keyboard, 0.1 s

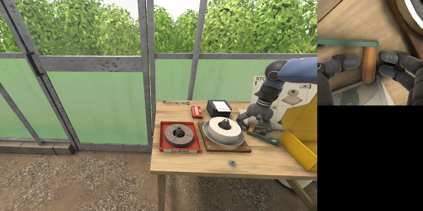R 525 528 551, 0 100 -1, -76 1 65, 38, tips 0 -31 159, 15 29 160, -15 29 160. Base. Head 7 32. Camera 1331, 0 54 84, 100 1 0

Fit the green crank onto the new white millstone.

> x10
